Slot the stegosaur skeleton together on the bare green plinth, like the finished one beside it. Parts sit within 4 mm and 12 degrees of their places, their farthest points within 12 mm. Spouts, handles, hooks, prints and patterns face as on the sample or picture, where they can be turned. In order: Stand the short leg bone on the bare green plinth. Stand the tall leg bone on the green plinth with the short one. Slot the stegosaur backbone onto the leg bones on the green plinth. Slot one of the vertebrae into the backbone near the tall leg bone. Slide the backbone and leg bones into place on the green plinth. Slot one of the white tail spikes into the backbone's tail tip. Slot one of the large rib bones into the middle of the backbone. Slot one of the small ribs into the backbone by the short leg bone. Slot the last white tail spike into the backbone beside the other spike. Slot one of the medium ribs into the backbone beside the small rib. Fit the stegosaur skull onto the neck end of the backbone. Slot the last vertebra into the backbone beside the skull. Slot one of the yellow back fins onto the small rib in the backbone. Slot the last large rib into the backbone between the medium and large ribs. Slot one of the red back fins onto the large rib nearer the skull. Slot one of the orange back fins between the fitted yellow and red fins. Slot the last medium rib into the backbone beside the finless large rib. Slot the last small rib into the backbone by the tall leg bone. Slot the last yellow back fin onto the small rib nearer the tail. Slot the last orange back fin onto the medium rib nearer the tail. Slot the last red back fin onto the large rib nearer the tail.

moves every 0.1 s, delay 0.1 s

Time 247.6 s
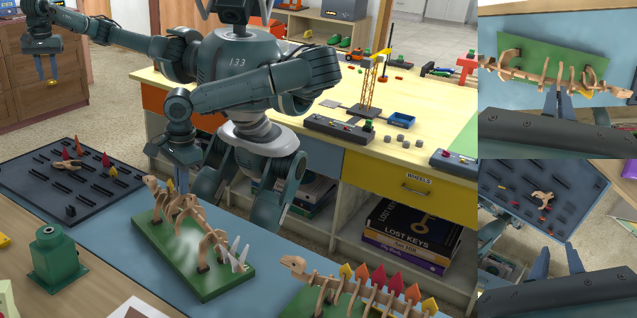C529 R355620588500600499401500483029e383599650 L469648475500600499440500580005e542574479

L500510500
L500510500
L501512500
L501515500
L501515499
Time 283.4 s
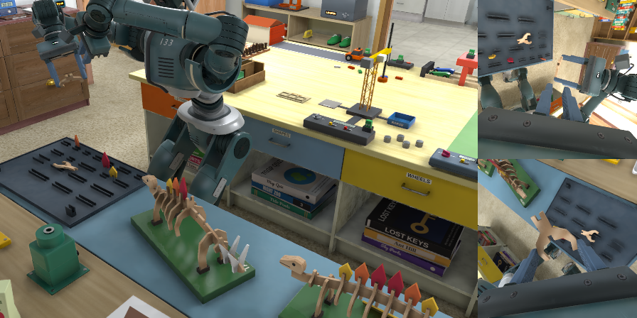C529 R380617571534586462406528480069e335594658 L396593554455572552455431557019e494568522

R502496503490485503500 L491512511
R502496502492487503500 L496507505
R501497502493489502500
R501498501495492502500
R500499501497495501500
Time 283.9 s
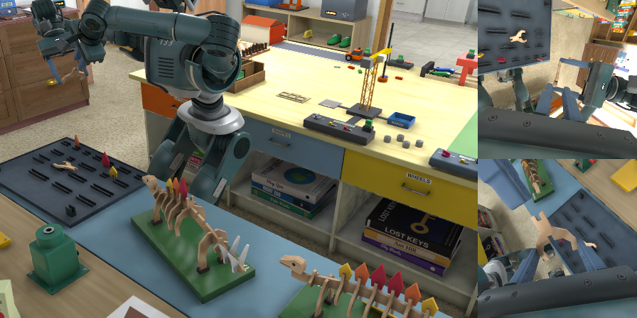C529 R381614572540581458415517450069e334598661 L390599561453571553453430554019e490568522

R501499500498497501500
R500500500
R500500500500500500500
hold
hold
L500499501500500501500
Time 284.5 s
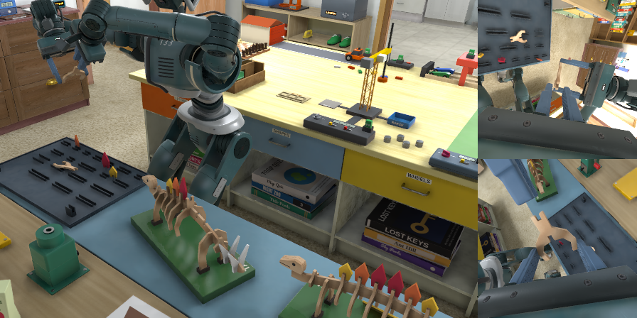C529 R381614572541580457417514446069e334599661 L390599561453571553454430554019e490568522

L500499502
L500501503500499501500
L498504504
L495507505
L493510507
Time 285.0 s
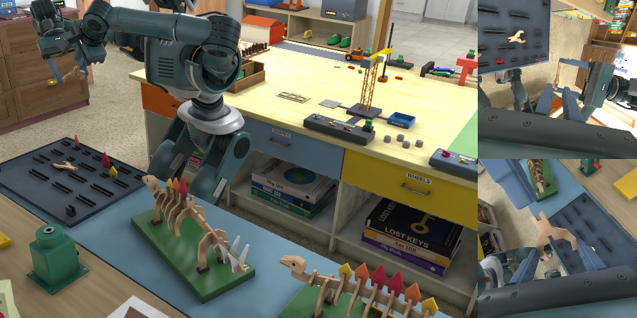C529 R381614572541580457417514446069e334599661 L389599562452570552454429553019e490568522

L493511507
L494510507
L495508506
L496506504
hold
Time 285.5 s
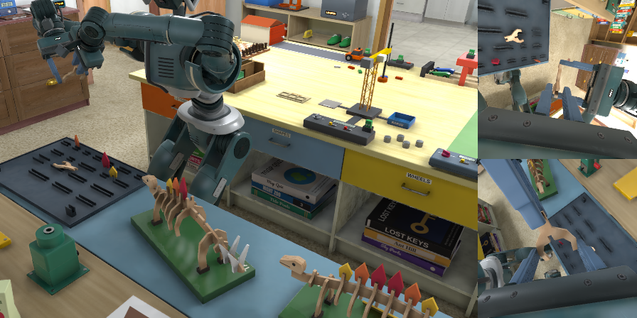C529 R381614572541580457417514446069e334599661 L386604566452570552454429553019e487568521

hold
L500500500500500500481
hold
L500500501
hold
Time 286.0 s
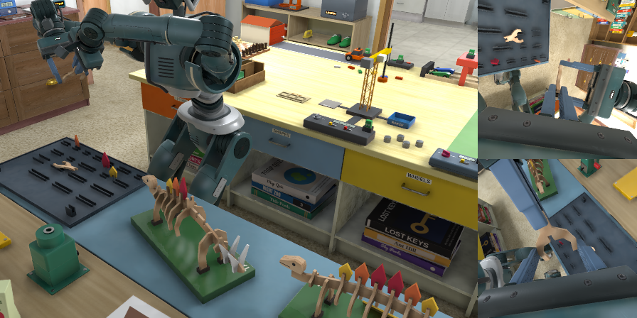C529 R381614572541580457417514446069e334599661 L386605566452570552454429553006e486568521

hold
hold
hold
hold
R500500500500500500510
R500500500500500500509
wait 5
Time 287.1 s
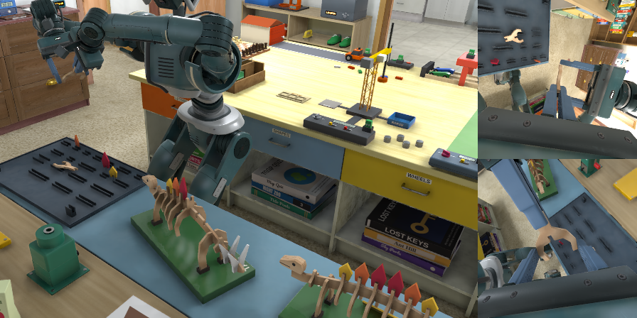C529 R381614572541580457417514446076e334599661 L386605566452571552454429553005e486568521

hold
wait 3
R499498501
R496493504
R492487508
R486480515501501500500
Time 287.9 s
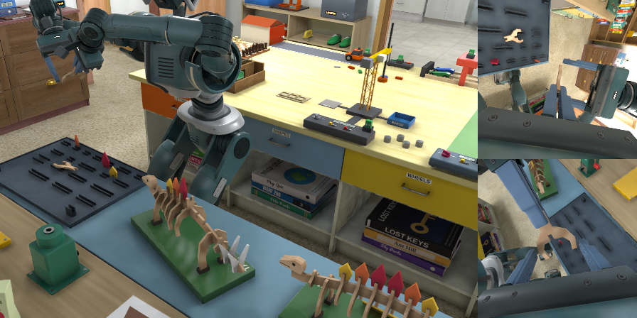C529 R380613573542580457417514446078e334599662 L386605566452570552454429553005e486568521

R479476522502502501500e499488519
R472482533505504501500e499488528
R467493542508505502500
R464504546510506503500 L500500500498500499500
R464508547510507504500 L500500499496500497500
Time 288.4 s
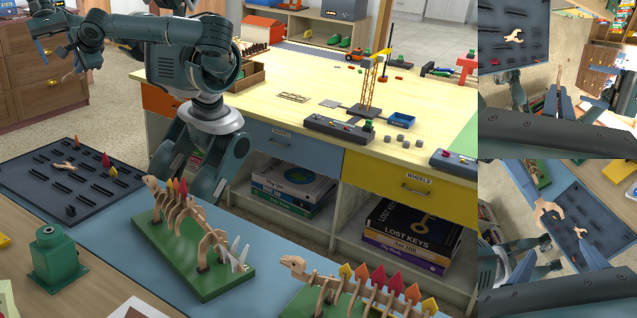C529 R369604587538584460414516451078e333594674 L386605566452570552454429553005e486568521

R465511548510508504500 L501500498493500494500
R465511548510508504500 L501500498491500491500
R465511547510508504500 L502499498489500489500e485477516
R464510547510508505500 L502500498487500488500
R464510547510508505500 L503499497486500487500
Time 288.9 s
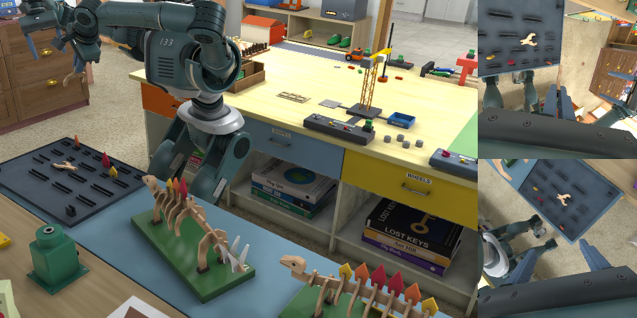C529 R348610614526592472407517468078e335597693 L386605565463584540445445563005e482561526

R464510547510509505500 L503499497486500487500
R464510547509509505500 L503499496487500487500
R465510548509509506500 L503499497487500487500
R465510548509509506500 L503498497487500488500
R464509547509509506500e513501524 L503498497487500489500
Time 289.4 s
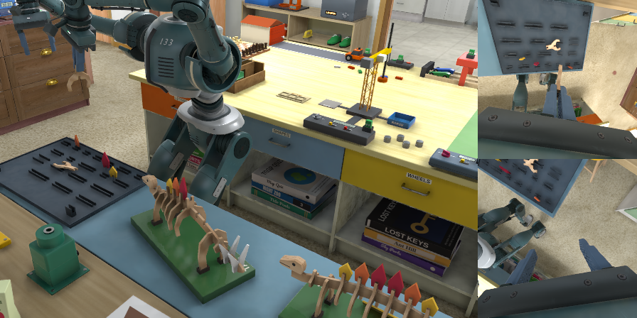C529 R330615639514598485402512486078e340600709 L388604563484597517436476573005e472551537

R465509546508508506500e515495524 L503498497489500490500
R467508544507508506500e515494522 L502499498491500492500
R471508538506507506500e512497517 L501499498494500494500
R476507531505506505500e509499512 L502499498496500496500
R483505523504504504500e506500508 L505497495498500498500
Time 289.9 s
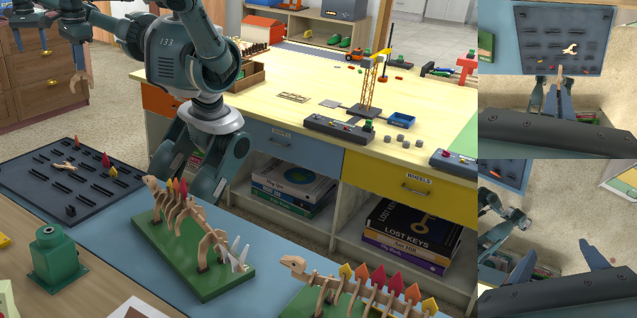C529 R313619662503600496400503502078e348599720 L389603562499600501434498575005e464547545

R489502515503503503500e504500505 L509495490
R494501508 L517495481500501500500
L524498474
L531500467
L535502463500501500500e535515475
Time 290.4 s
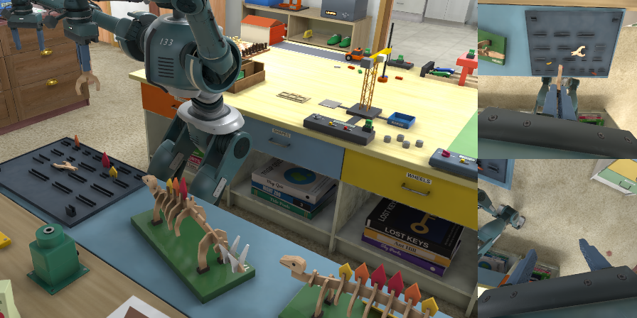C529 R309621668499600499400499506078e350599722 L397602553499600500435500576005e470547542

L536503461e537518476
L537505460500501499500e536517481
L537505461500501499500e535521482
L536505461e534526481
L536505460
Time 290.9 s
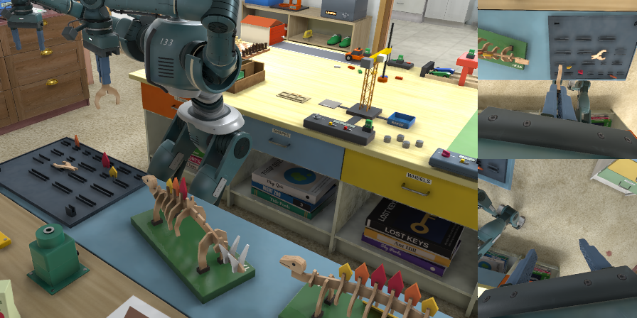C529 R309621668499600499400499506078e349599722 L414603534500600500436500577005e489556530

L536505460500501500500
L536505461
L536505461499501500500
L537506461e526518497
L537506461500501499500e523517499
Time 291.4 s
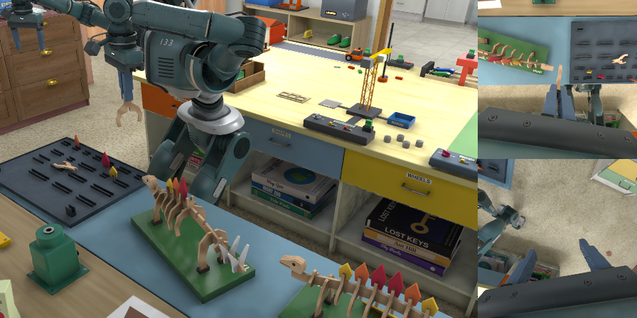C529 R309620668499600499400499506078e349599722 L435606511499600500437499578005e506569524

L536505461e520517499
L536505461e517521497
L536506461499501500500e514522496
L537507461
L536509461
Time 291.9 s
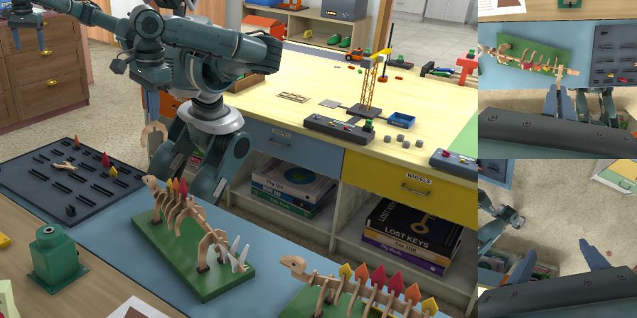C529 R309620668499600499400499506078e350599722 L452609492499600500438499579005e516579523

L535511461500501499500
L535515462
L534519464499501499500
L531527467499501500500
L526534471
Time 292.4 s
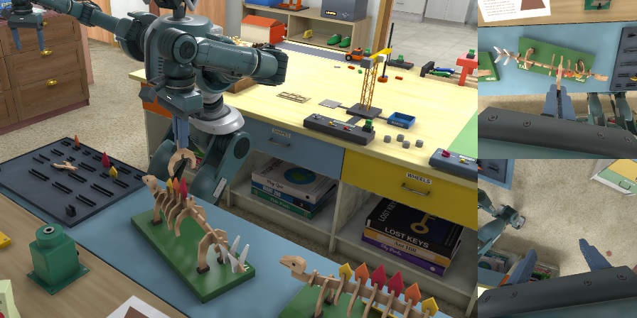C529 R309620668499600499400499506078e349599722 L472617470500600500440500580005e520586522

L518541480
L511544488
L505540495
L501534499
L499525501
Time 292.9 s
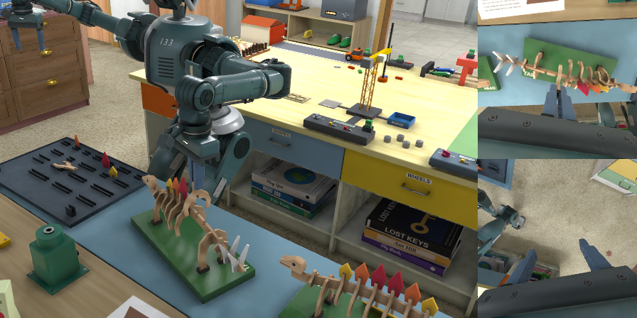C529 R309620668499600499400499506078e349599722 L479638462500600500440500580005e523594522

L500517501
L500508500
hold
hold
hold
L500502500
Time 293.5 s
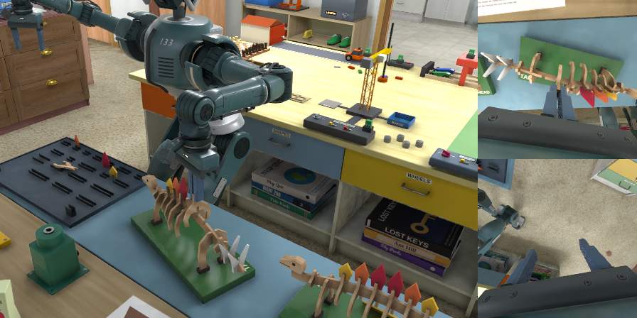C529 R309620668499600499400499506078e349599722 L479644462500600500440500580005e524597522

L500504500
L500507500
L500508500
L500509500
L500509500e502506501
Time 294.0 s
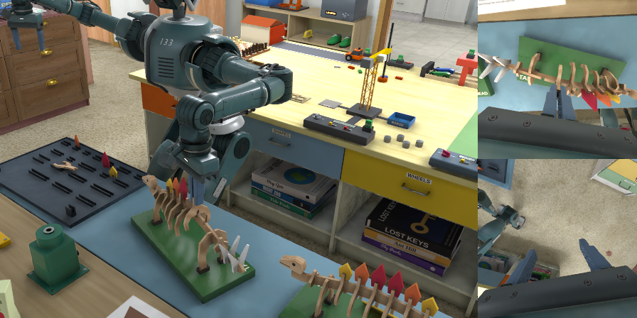C529 R309620668499600499400499506078e349599722 L479646462500600500440500580005e524598522

L500510500e501506500
L500510500e501505500
L501510499e501504500
L501512499
L501510499500500500500
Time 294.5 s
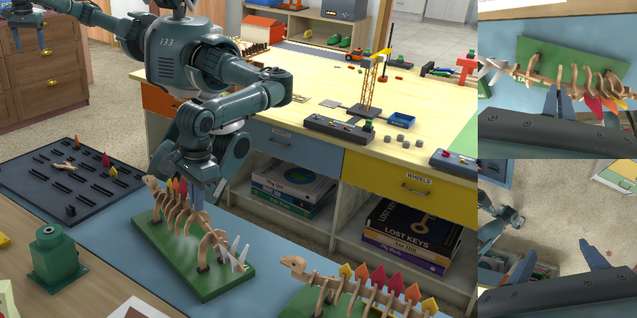C529 R309620668499600499400499506078e349599722 L479651462500600500440500580005e525600522

L501507499
hold
hold
L501504499
L501501499500500500510
hold
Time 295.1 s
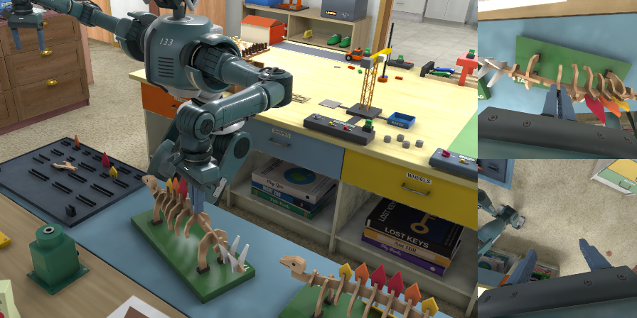C529 R309621668499600499400499506078e350599722 L479652462500600500440500580005e525600522

L500500500
hold
hold
hold
R503500494500502500500 L500499500
R507501487500505500500 L500497500
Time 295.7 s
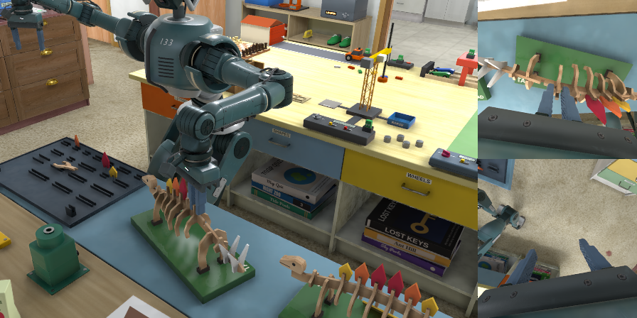C529 R309620668499600499400499506078e349599722 L479652462500600500440500580015e525600522

R513505477499508499500 L500496499
R518512468498510499485 L500494499
R521518461498513499500 L500492500
R523522457498515499500 L500489500
R524524455498515499500 L500486501
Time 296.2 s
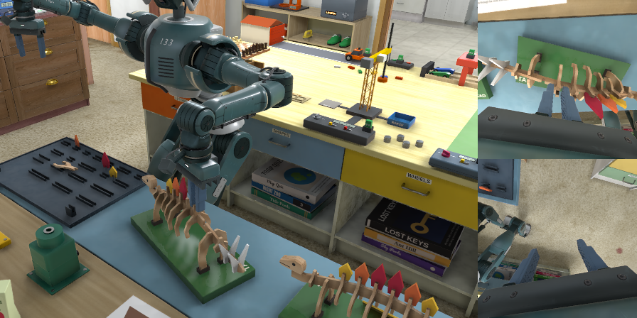C529 R316625654500600497402501521066e347597719 L479649462499600500440500580015e525600522

R525525455498515499500e490491481 L499483501
R525525456498515499500 L498480504
R524525456498515499500 L496479507
R524526456498515498500 L494478512
R523525456498515498500 L493479515
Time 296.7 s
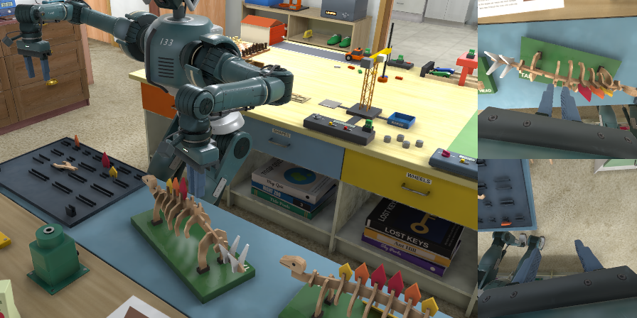C529 R327636633501600495410503544063e341594707 L478641463499600500440500580015e525598522

R523525456498515498500 L493480518
R524525455498515499500e490495460 L492482520
R524526456498515499500e492496458 L490484521
R524525456498515498500e494498455 L490486521
R523525456498515498500e495504456 L490487520
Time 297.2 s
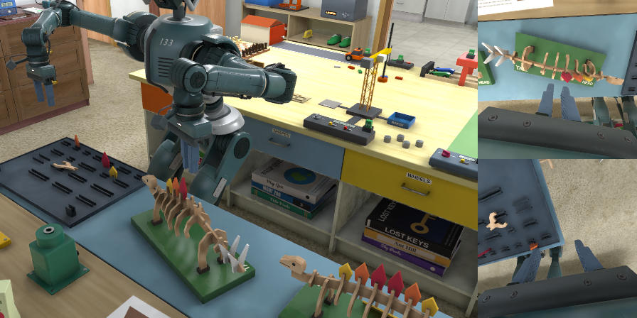C529 R341651607502600491427507568063e335592687 L474630473500600499440500580015e526598523

R523525455498515498500e498505453 L491488519
R524525455498515498500 L492489518
R524525456498515498500 L493490517
R523525458498514498500 L494492514
R521524460498513498500 L494493512
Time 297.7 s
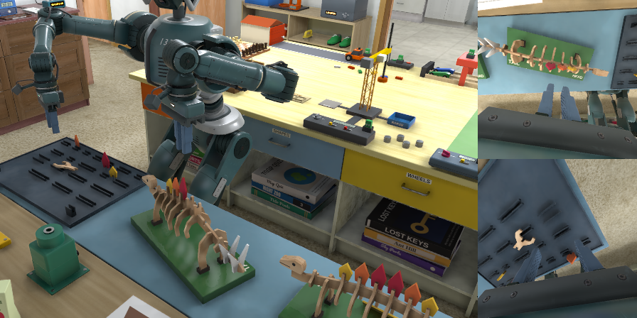C529 R353665584503599488449512585063e334595662 L470624483500600499440500580015e527598523

R518520464498512498500 L495494510
R515517471499510498500 L496495509
R511512479499507499500 L497497507
R508509486499505499500 L498498505
R504504493 L499499503
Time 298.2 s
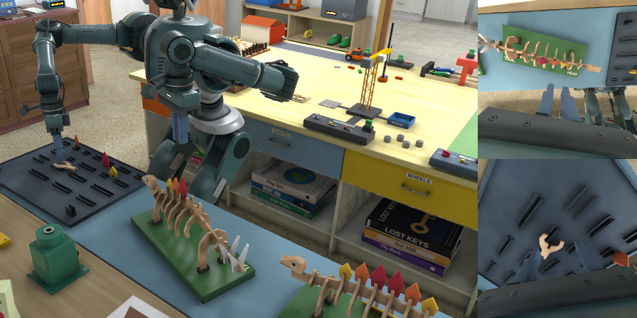C529 R362675567504599485467515593063e338601644 L467621488500600500440500580015e527597523

L499500501
R500500500
hold
hold
R500502500
R501505499500499501500
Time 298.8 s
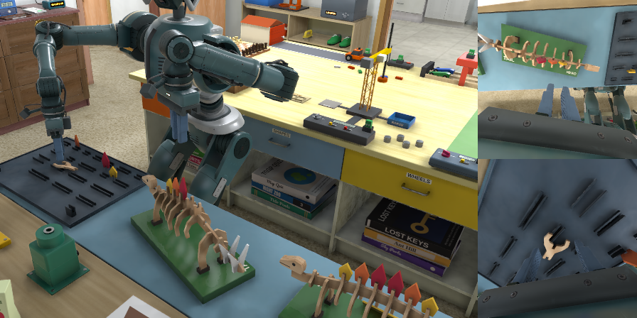C529 R363676565505599484469516594063e339602643 L467621489500600500440500580015e527597523

R501508498
R501510498500500500500
R500511499
R500510499
R500509498
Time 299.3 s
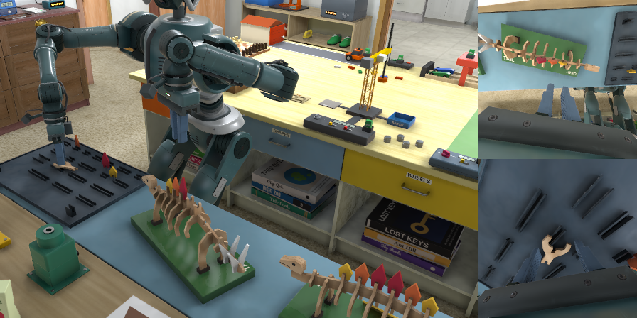C529 R364680564504599485468516593063e339604641 L467621489500600500440500580015e527597523

R500507498
R501505499
R501503500
hold
hold
